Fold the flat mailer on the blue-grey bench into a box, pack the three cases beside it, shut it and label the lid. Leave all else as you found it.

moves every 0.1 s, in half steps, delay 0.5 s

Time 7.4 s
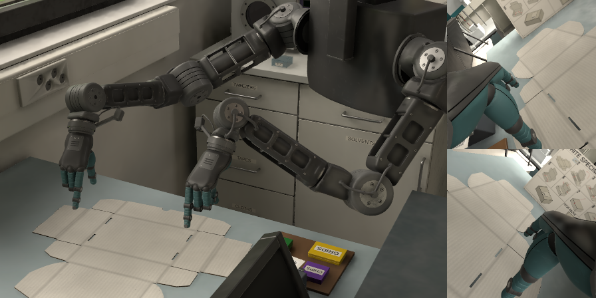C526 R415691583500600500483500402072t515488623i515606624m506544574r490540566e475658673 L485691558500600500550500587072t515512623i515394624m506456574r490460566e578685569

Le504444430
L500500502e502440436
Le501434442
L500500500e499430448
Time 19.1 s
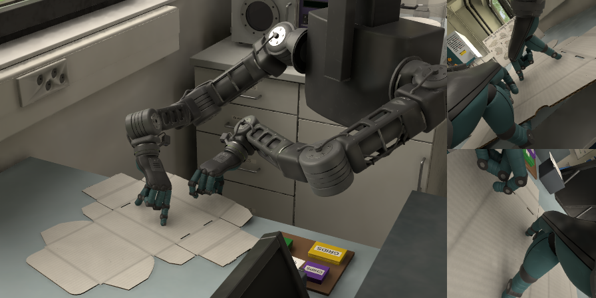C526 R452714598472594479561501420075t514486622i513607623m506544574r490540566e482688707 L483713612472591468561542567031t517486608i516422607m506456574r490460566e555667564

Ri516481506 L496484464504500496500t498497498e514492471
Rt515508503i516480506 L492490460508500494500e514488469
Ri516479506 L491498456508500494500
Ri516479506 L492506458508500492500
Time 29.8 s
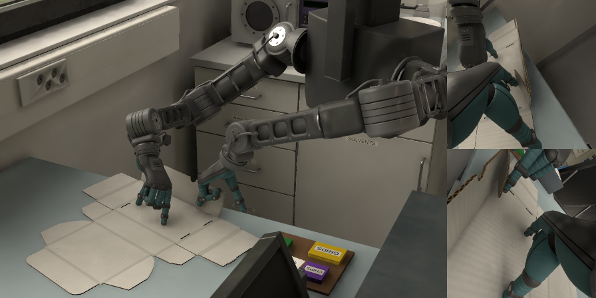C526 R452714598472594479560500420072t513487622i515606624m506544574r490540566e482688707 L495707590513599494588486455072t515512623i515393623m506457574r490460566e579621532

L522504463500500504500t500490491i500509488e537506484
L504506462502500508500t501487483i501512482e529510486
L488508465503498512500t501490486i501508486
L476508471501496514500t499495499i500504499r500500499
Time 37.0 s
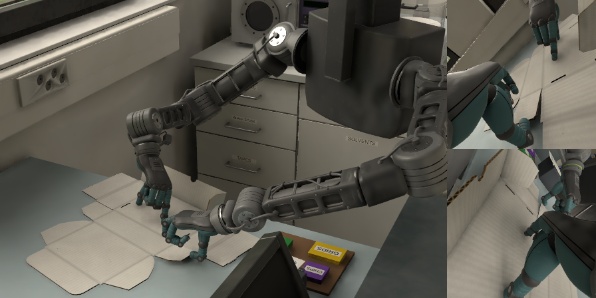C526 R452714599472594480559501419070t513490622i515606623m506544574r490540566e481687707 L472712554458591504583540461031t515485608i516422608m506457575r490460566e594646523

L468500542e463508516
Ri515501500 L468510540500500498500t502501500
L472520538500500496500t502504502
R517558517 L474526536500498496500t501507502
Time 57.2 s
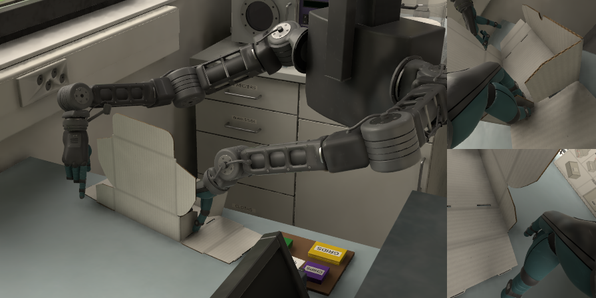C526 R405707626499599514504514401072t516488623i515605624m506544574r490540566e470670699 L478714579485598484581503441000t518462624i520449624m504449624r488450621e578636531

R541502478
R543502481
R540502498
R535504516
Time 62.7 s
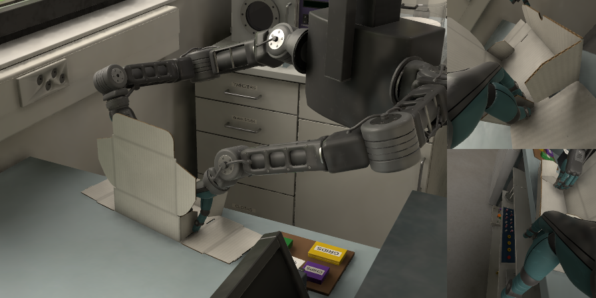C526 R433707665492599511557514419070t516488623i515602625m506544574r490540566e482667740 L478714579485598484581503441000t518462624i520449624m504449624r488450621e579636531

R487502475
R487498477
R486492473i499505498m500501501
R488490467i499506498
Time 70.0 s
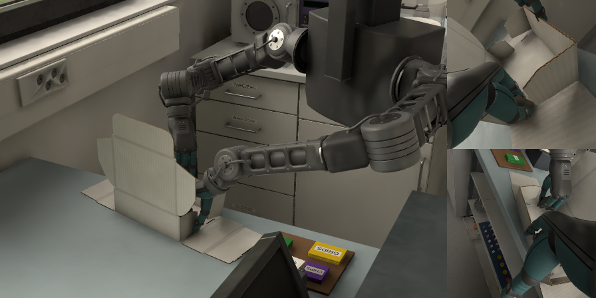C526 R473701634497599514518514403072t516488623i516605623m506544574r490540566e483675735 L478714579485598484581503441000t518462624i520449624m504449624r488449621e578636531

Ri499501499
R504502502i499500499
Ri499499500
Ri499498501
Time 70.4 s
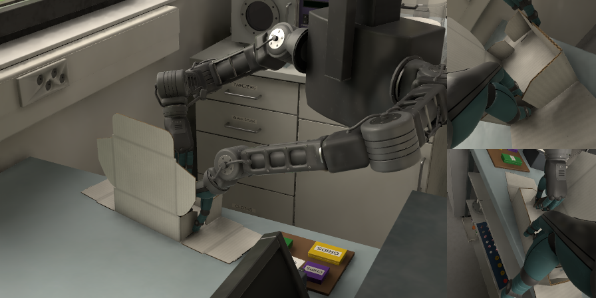C526 R471700632497599514518514403071t516488623i516604624m506544574r490540566e482676731 L478714579485598484581503441000t518462624i520449624m504449624r488449621e578636531

Ri499496501 L518546497494500498500
Ri499495501 L520548499482500507500
Ri499496501 L520550501473500514500
Ri499497501 L520552499471500516500
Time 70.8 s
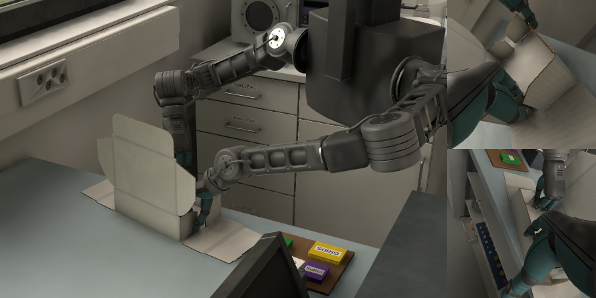C526 R471700631497599514518514403071t516488623i516604624m506544574r490540566e482676731 L478714579485598484581503441000t518462624i520449624m504449624r488449621e578636531

Ri500497501 L520552499471498518500
Ri500497501 L520554497471498518500
L518554495471498516500
Ri500499500 L518554495471498516500
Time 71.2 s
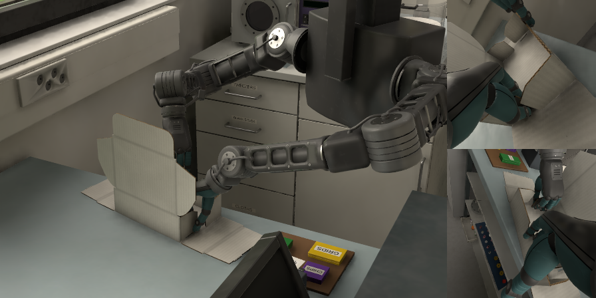C526 R471700631497599514518514403069t516488623i515598625m506544574r490540566e482676731 L478714580478594475580503440000t518463624i520450624m504449624r488449621e579636530

L518552493471498516500r500501499
Ri501501499 L518554491471498516500
L516552491477496511500
Ri500502500 L514550491488496503500
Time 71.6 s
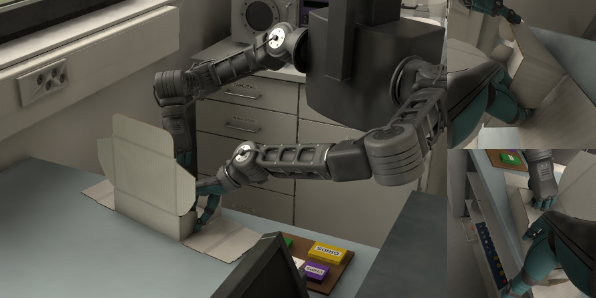C526 R471700631497599514518514403067t516488623i515595626m506544574r490540566e482676731 L479714581463582457580505440000t516464625i520451624m504449624r488450621e581644530

Ri500501500
hold
Ri500501500
hold
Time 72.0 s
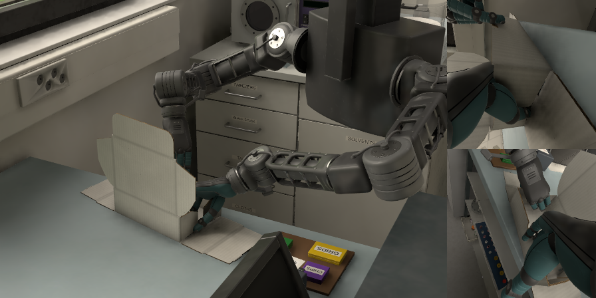C526 R471700631497599514518514403066t515488623i516594626m506544574r490540566e482676731 L479714581452566443579506440000t516464625i520451623m504449624r487449621e581652531

hold
Ri499500500
hold
hold
Ri500501500
hold
hold
Ri500501499
Ri500502499
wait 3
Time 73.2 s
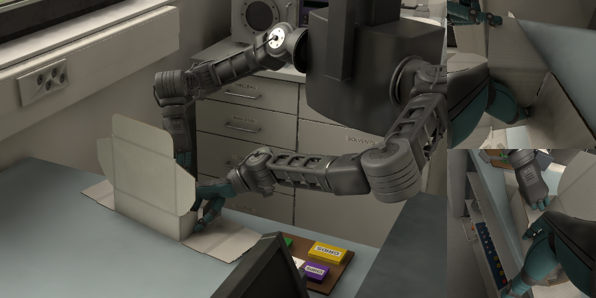C526 R471700631497599514518514403067t515488623i516596626m506544574r490540566e482676731 L479714581452566442580505440000t516464625i520451623m504449624r487449621e581652531

Ri499502500
hold
Ri499501500
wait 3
Ri499501499
hold
Ri499502499
hold
hold
Ri500502500
hold
Ri500501500
R504502504t499509501i499496501
R505498522t499516501i499488495
R501494548500498498500t500517497i500490495
R474494568500494498500t500512494i500495493
R440498574500488500500t501510500i501496502m500500499r500500499
R422500575502486500500t500499500i500501499m500499500r501500500 L513550489496500498500
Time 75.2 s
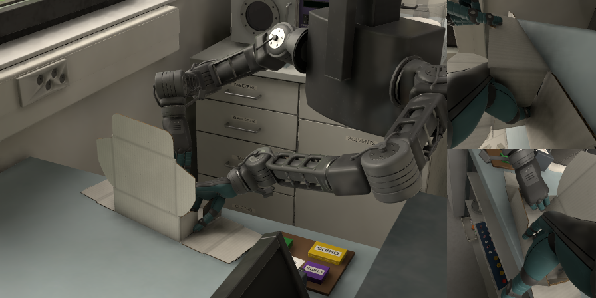C526 R470700631497599514518514403065t515490623i515596626m506544574r490540566e482676731 L479714581452566442580505440000t516464625i520451623m504449624r487449621e581652531

R420502573502486500500t500501495i500497492m500500501r500500501
R418504569498486498500t500502490i501494485m500500501r500500501
R413506557496484498500i500497492
R413514519488484499500t500504492i500497494
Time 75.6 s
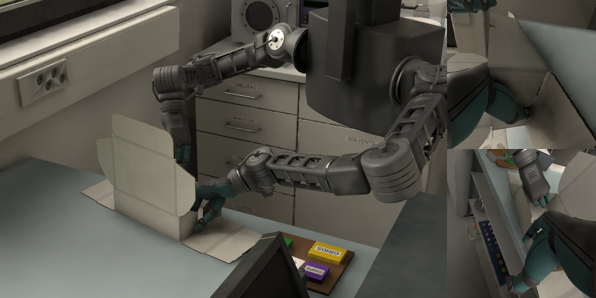C526 R466699641497599513521514403042t515508620i515586620m506544574r490540566e485668742 L479714581452566442580505440000t516464625i520451623m504449624r487449621e581652531

R414524475478482497500t500505496i499499500
R419530447472482498500t500508500i501493498m500500498r500500498
R422532436472484498500t500502498i500500499m500500499r500500499
R424536434472484498500t500502500i501498499
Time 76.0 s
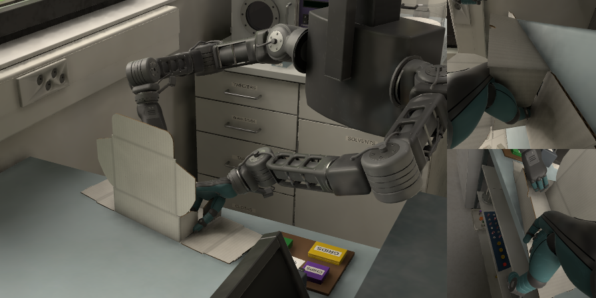C526 R447699656496599512531513406035t516511614i516579611m506544575r490540567e485664746 L479714581452566443580506440000t516464625i520451623m504449624r487449621e581652531

R428540436472486498500t501498497i500503499m500500501r500500501
R455548457482490499500t500499498
R485554481492496500500
R500540496
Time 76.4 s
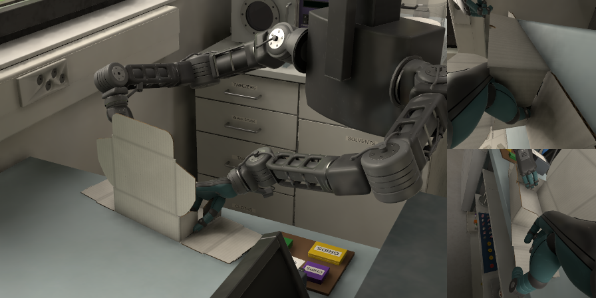C526 R428703650498600494543496410027t516517610i516575609m506544574r490540566e479674729 L479714581452566443580506440000t516464625i520451623m504449624r487449621e581652531

hold
hold
hold
R506504502
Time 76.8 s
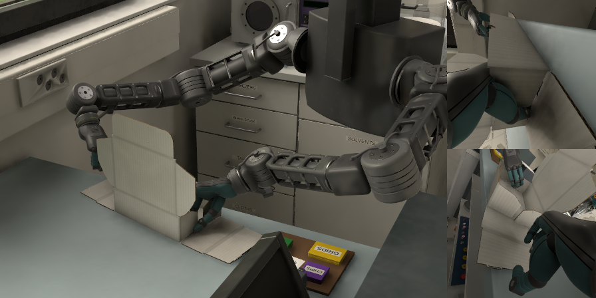C526 R415712638501598478551480416029t516517607i516577607m506544574r490540566e475677712 L479714581452566443579505440000t516464625i520451623m504449624r487449621e581652531

hold
R506506500
R504508498
R504512500500498500500
R506514502
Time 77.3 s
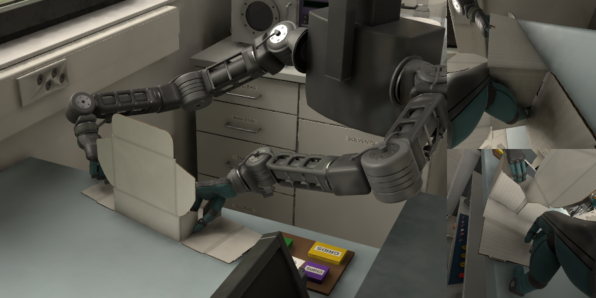C526 R414715638500597477551480416029t516516607i516578607m506544574r490540566e476678711 L479714581452566443580506440000t516464625i520451623m504449624r487449621e581652531

R506516502
R506502502t500499500
hold
hold
hold
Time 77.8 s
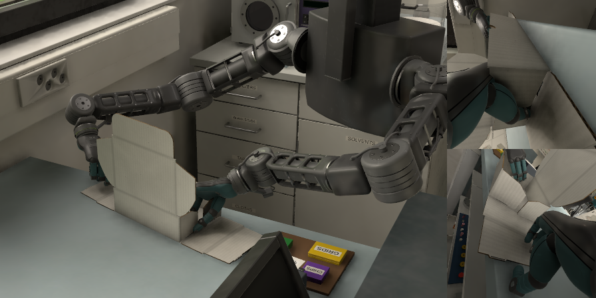C526 R414716637500597477551480417029t516517607i516578607m506544574r490540566e476678710 L479714581452566443580506440000t516464625i520451623m504449624r487449621e581652531

hold
hold
R508504500
R512504497
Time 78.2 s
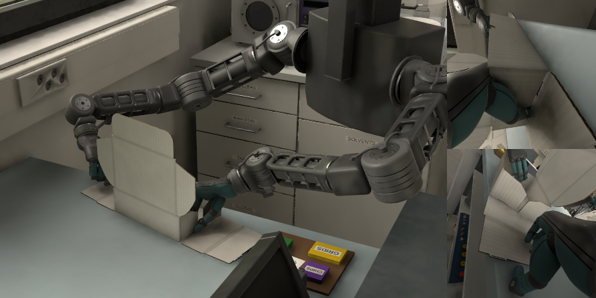C526 R414716637500597477551480417030t516516607i516578607m506544574r490540566e475678710 L479714581452566443580506440000t516464625i520451623m504449624r487449621e581652531

R516504495
R516504495
R516504495
R514504495
R516504493t501500500
R518504491
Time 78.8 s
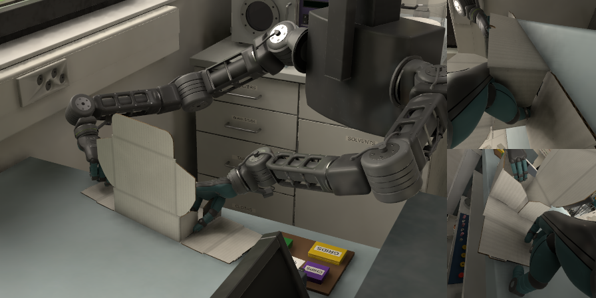C526 R415716637500597477552480417030t516516607i516578607m506544574r490540566e476678711 L479714581452566443580506440000t516464625i520451623m504449624r487449621e581652531

R504504502
Rt502503499
Rt502503499
hold
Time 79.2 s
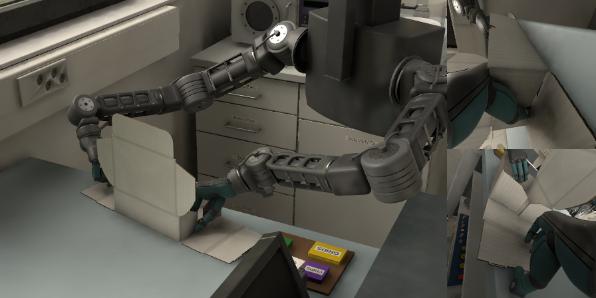C526 R416716636500597478551481416031t515515607i516578607m506544574r490540566e476679711 L479714581452566443580506440000t516464625i520452623m504449624r487450621e581652531

hold
hold
R512504497
R514504495500502498500
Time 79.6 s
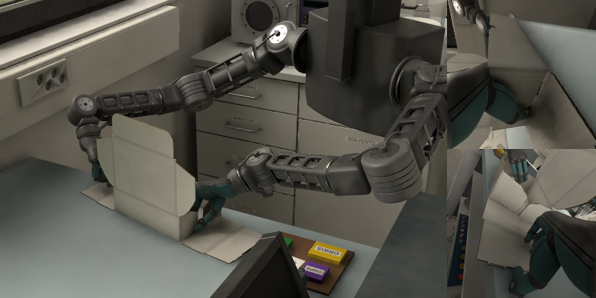C526 R416716636500597477552481417030t516515607i516578607m506544574r490540566e476679711 L479714581452566443579506440000t516464625i520452623m504450623r487450621e581652531

R514504495496502496500
R514502495492500494500
R514500495490498495500
R514498495490498493500t502503498
R514494495487498491500
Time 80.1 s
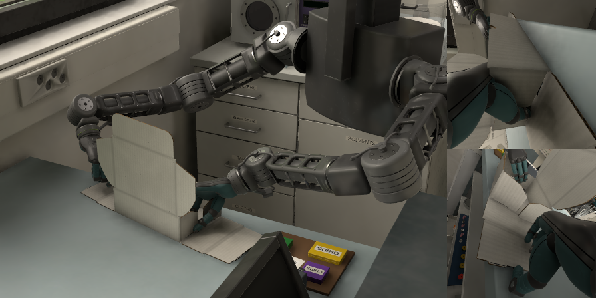C526 R416716636500597478551481416030t516516607i516578607m506544574r490540566e476679711 L479714581452566443579506440000t516464625i520452623m504450623r488450621e581652531

R514492493487500491500
R516492493487500491500t502504497
R518492493487498491500
R518492491485498491500 L515548489
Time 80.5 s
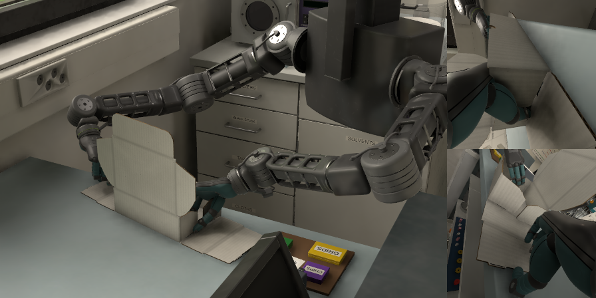C526 R416715636504596472551474418031t515515608i516578607m506544574r490540566e477680711 L479714581452566443579506440000t516464625i520452623m504450623r488450621e581652531

R517492489485498491500
R521494489488498493500
R523494487490498493500t503503498
R523496485492500492500
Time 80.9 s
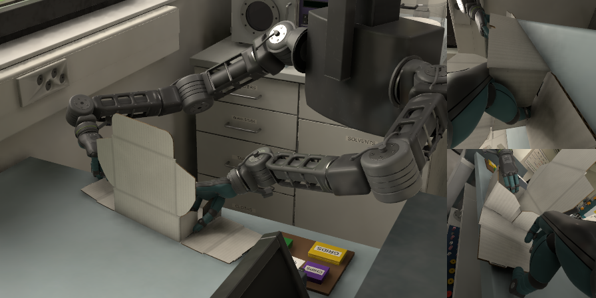C526 R416712636509593463550464421030t515516607i516578607m506544574r490540566e477680710 L479714581452566443579506440000t516465625i520452623m504450623r488450621e581652531

R525496483492500492500
R529496482492498492500
R531498480494498494500
R533500478
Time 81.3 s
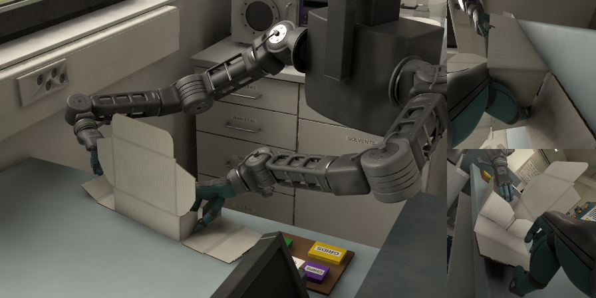C526 R417708636513589456550456425029t515517607i516578607m506544574r490540566e477680710 L479714581452566443579506440000t516465625i520452623m504450623r488450621e581652531

R533504476498500496500t503499500
R529510480t502497500
Rt502496501
Rt501495501
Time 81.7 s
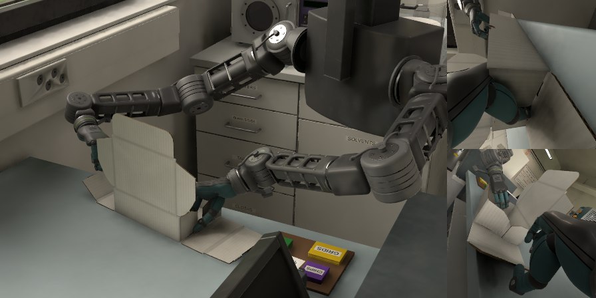C526 R419704634516587452549451428027t516519606i516578607m506544574r490540566e477680710 L478714581452566443579506440000t516465625i520452623m504450623r488450621e581652531

Rt501494501
Rt501494501
Rt501495501
R512526495500500498500t501496501
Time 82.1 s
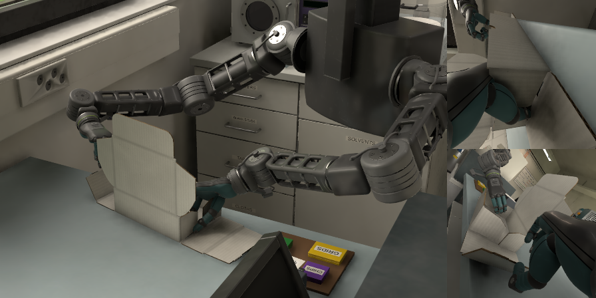C526 R421701632516586452549451428026t517520605i516578607m506544574r490540566e478681710 L478714581452566443579506440000t516465625i520452623m504450623r488450621e581652531

R504530502504500500500
R500532506508502504500
R496532508512502505500
R493534510514502507500
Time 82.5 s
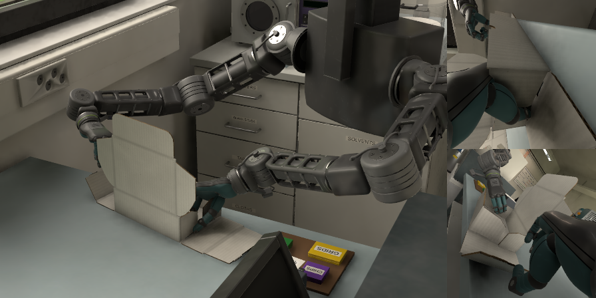C526 R421701632516586452549451428030t516516607i516578607m506544574r490540566e478681710 L478714581452566443579506440000t516465625i520452623m504450623r488450621e581652531

R489536513517502509500t502501499
R489536513519504511500
R493534510521504513500t499502499
R502528504517502509500
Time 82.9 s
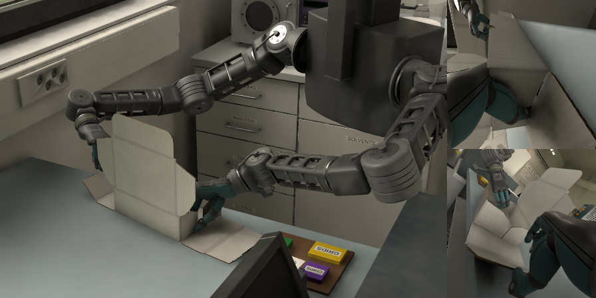C526 R418706635512591459550459424032t516513608i516578607m506544574r490540566e477680710 L479714581452566443579506440000t516464625i520452623m504450623r488450621e581652531

R510520497508502506500
R516510493
R522504491
R521502489498500498500
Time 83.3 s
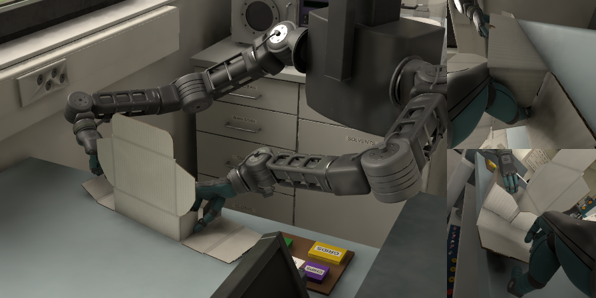C526 R415713637504595471551473418031t517515607i516578607m506544574r490540566e476678710 L479714581452566442580505440000t516464625i520452623m504450623r487450621e581652531

R521500489496498496500
R520494491490498493500
R516490495485498491500
R514486497483498489500
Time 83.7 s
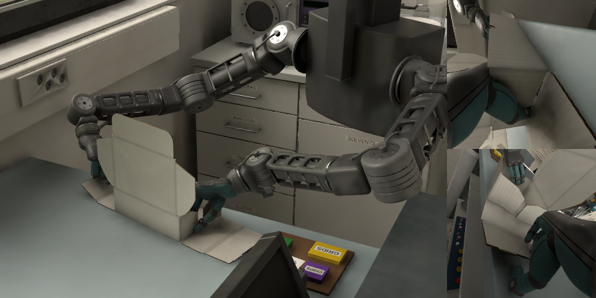C526 R416715635502597474551477417030t516516607i516578607m506544574r490540566e477680711 L479714581452566442580505440000t516464625i520452623m504450623r487450621e581652531

R512476497481498489500
R518462493483498489500e500498504
R523448487485498491500
R527446482
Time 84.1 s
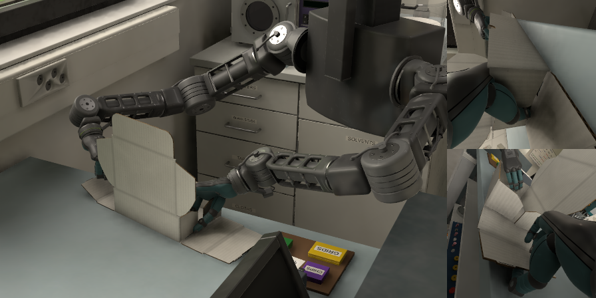C526 R419713633506594468550469419030t516516607i516578607m506544574r490540566e478681711 L479714581452566442580505440000t516464625i520452623m504450623r487450621e581652531

R529454480502500500500
R531460480506500504500t499500500
R533464478506500504500
R537468474
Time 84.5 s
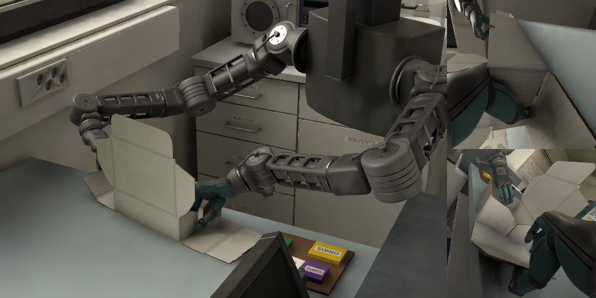C526 R423703630514589456549455425030t516516607i516578607m506544574r490540566e478681711 L479714581452566442580505440000t515464625i520451623m504450623r487450621e581652531

R540472470
R546478467502500500500
R552484463506502502500t500501499
R556492459508502504500
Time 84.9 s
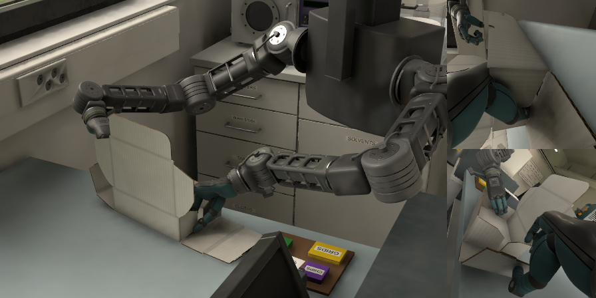C526 R428695626512590459550459424030t516515607i516578607m506544574r490540566e478681713 L479714581452566442579506440000t514464625i520451623m504449623r487450621e581652531

R554498459510502505500
R548504465510500505500
R538508472508500506500t501500500
R514504495
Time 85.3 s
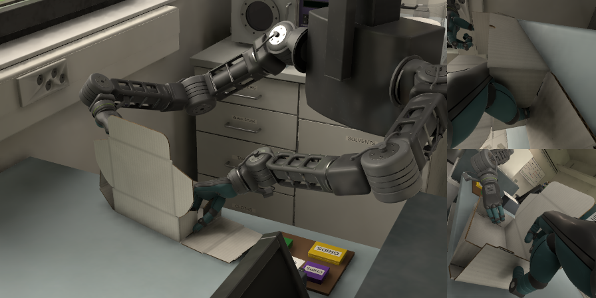C526 R436689619510592461550461422030t515516607i516578607m506544574r490540566e478682712 L479714581452566442580505440000t514464625i520451623m504449623r487450621e581652531

R485492523
R459480548
R444472563t500498502i499502503e483468521
R438474574504506500500t500491512i499510515
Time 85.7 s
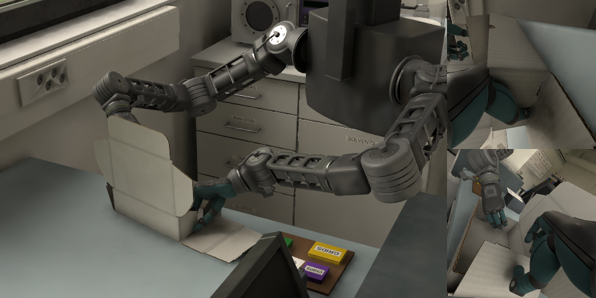C526 R445689611506595468551470419029t516517607i516578607m506544574r490540566e478682710 L479714581452566442580505440000t514464625i520451623m504449623r487450621e581652531

R440480580506512500500t499481518i499524517
R449492585510520501500t498474512i500521511
R455506589514528503500t501481504
R459516591518536503500t500491499i501504499
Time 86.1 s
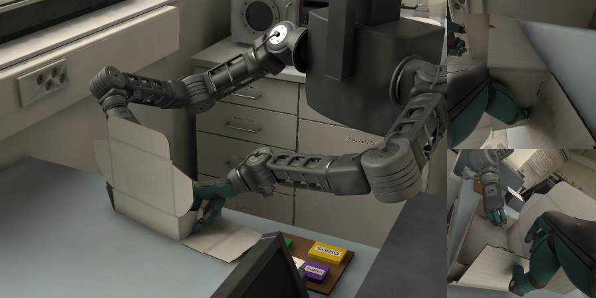C526 R437685620506595468551470419030t516516607i516578608m506544574r490540566e476678713 L479714581452566442580505440000t514464625i520451623m504449624r487449621e581652531

R461520592520540503500t500497499
R467530586518538503500
R470546576516532503500
R483558549512522501500
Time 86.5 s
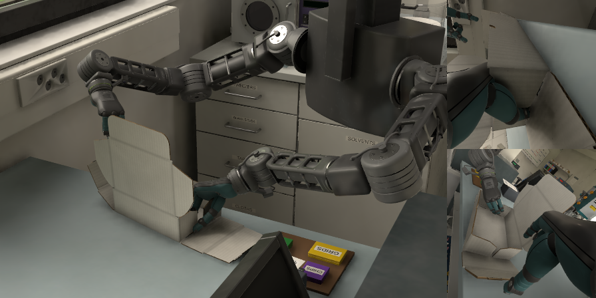C526 R423683640499597476536478409069t516489623i515603625m506544574r490540566e476673723 L479714581452566442580505440000t514464625i520451623m504449624r487449621e581652531

R497560520
R504544504
hold
hold
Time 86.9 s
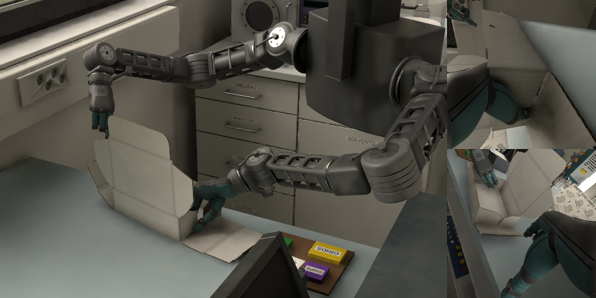C526 R416689656493599488513489401071t515488623i516604624m506544574r490540566e481669737 L479714581452566442580505440000t514464625i520451623m504449624r487449621e581652531

R506502502
R506502502500500500500
hold
hold
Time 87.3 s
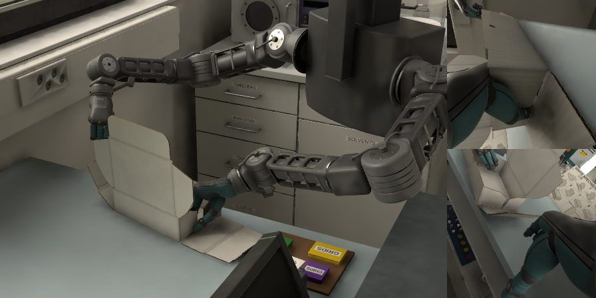C526 R414697659493599491509492401071t515487623i516604624m506544574r490540566e483671739 L479714581452566442580505440000t514464625i520451623m504449624r487449621e581652531

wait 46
Rm500500501
Ri503502499m499502515
Ri506502500m498518538
Ri507502500m500549547
Rm501557532
Rm502539511
Rm501520500
